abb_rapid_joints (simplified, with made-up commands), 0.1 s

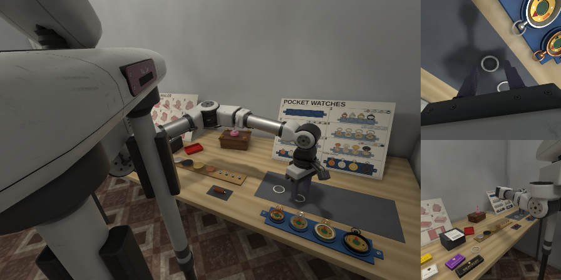R joints 51 96 97 82 83 84 22, 224 -589 38, 0 0 -100, -43 90 0, 49. Torso joints 584. Base. Camera -292 -298 548, 89 1 -45, -5 -99 -11
MoveAbsJ [50.8,95.7,97.1,82.1,83.2,83.7,22.3], v10, fine, tool0;
g_MoveTo 48.6;
Set_torso [584.3];
Set_base [0.0,0.0,0.0];

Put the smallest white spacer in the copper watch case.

MoveAbsJ [50.8,95.5,97.3,82.1,83.5,83.5,22.2], v40, fine, tool0;
Set_base [-0.1,-0.1,0.0];
